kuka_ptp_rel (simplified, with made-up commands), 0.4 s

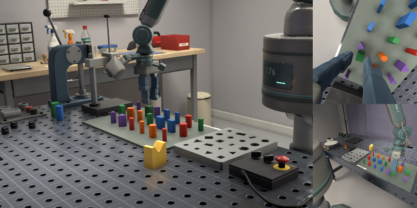R joints 29 61 90 0 29 37, 548 -283 79, 0 0 -100, 92 40 0, 33. Torso joints 404. Base. Camera 1148 1090 425, -41 -88 -24, -90 43 -4

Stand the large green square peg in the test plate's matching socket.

PTP_REL {A1 -0.04, A2 3.09, A3 -1.41, A4 -0.23, A5 -1.92, A6 0.75}
